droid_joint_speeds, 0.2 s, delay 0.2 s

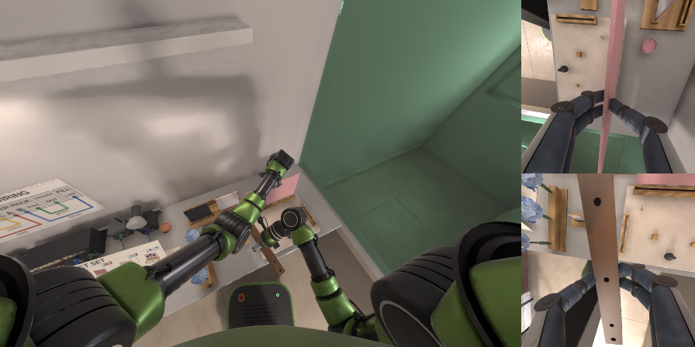R joints -19 -17 123 51 -104 86, 314 -27 1059, 8 22 -97, 55 -82 -14, 27, tips 0 -24 145, 12 21 146, -12 21 146. L joints -35 37 58 -28 -77 -122, 612 -109 1058, -12 -4 -99, 93 36 -13, 0, tips 0 7 144, 12 -8 146, -12 -8 146. Torso joints 834. Base. Camera 108 -6 1831, 60 -4 -80, -6 -100 0

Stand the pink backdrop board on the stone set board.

[0.00, 0.00, 0.00, 0.00, 0.00, 0.00, 0.90, 0.000, 0.000, 0.000, 0.000, 0.000, 0.000, 0.000, 0.000, 0.000, 0.00, 0.07, -0.17, 0.00, 0.03, 0.02, 1.00, 0.000, 0.000, 0.000, 0.000, 0.000, 0.000, 0.000, 0.000, 0.000, 0.000, 0.000, 0.000, 0.00]
